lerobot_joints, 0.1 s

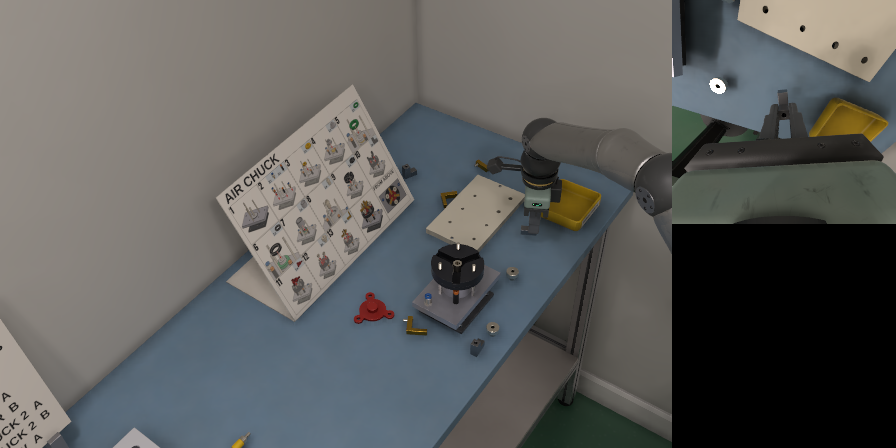R joints 2 46 -8 74 7 61 -58, 665 -77 61, 0 0 -100, 73 -68 0, 14. Torso joints 494. Base. Camera -197 790 1256, 65 -31 -70, -51 -85 -9
{"j1.pos": 2.1, "j2.pos": 46.2, "j3.pos": -8.3, "j4.pos": 73.9, "j5.pos": 6.8, "j6.pos": 60.5, "j7.pos": -58.1, "grip.pos": 12, "t1.pos": 494.0, "forward.pos": 0.0, "left.pos": 0.0, "turn_left.pos": 0.0}

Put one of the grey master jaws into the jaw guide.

{"j1.pos": 0.4, "j2.pos": 42.3, "j3.pos": -7.3, "j4.pos": 74.4, "j5.pos": 5.3, "j6.pos": 63.9, "j7.pos": -59.5, "grip.pos": 6, "t1.pos": 494.0, "forward.pos": 0.0, "left.pos": 0.2, "turn_left.pos": 0.0}
